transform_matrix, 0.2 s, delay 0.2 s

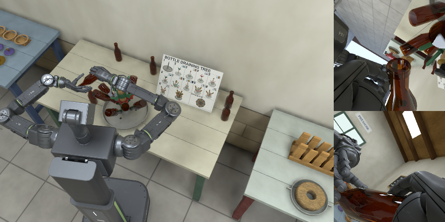R 483 83 442, 42 64 -65, 12 67 73, 44, tips 15 14 104, 17 72 107, 3 71 105, -11 68 102, -24 71 93. L 457 137 412, 63 -78 6, 70 60 38, 81, tips 13 8 104, 18 -86 105, 3 -87 106, -10 -85 102, -22 -80 90. Base. Camera -518 -479 1727, 54 9 -84, 14 -99 -1
right matrix: -0.900 0.120 0.419 0.483 0.386 0.668 0.637 0.083 -0.204 0.735 -0.647 0.442; gripper: 0.044; thumb: 0.015 0.014 0.104; index: 0.017 0.072 0.107; middle: 0.003 0.071 0.105; ring: -0.011 0.068 0.102; little: -0.024 0.071 0.093
left matrix: 0.337 0.702 0.627 0.457 0.196 0.599 -0.776 0.137 -0.921 0.385 0.065 0.412; gripper: 0.081; thumb: 0.013 0.008 0.104; index: 0.018 -0.086 0.105; middle: 0.003 -0.087 0.106; ring: -0.010 -0.085 0.102; little: -0.022 -0.080 0.090
base: 0.000 0.000 0.000

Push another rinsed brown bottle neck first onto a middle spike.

right matrix: -0.890 0.157 0.428 0.489 0.412 0.678 0.608 0.070 -0.195 0.718 -0.668 0.443; gripper: 0.030; thumb: 0.014 0.046 0.093; index: 0.017 0.061 0.107; middle: 0.004 0.054 0.102; ring: -0.010 0.066 0.102; little: -0.023 0.073 0.092
left matrix: 0.339 0.703 0.625 0.432 0.196 0.597 -0.778 0.167 -0.920 0.386 0.065 0.410; gripper: 0.080; thumb: 0.013 0.007 0.104; index: 0.018 -0.086 0.106; middle: 0.003 -0.086 0.105; ring: -0.010 -0.087 0.102; little: -0.024 -0.085 0.088
base: 0.000 0.000 -0.001
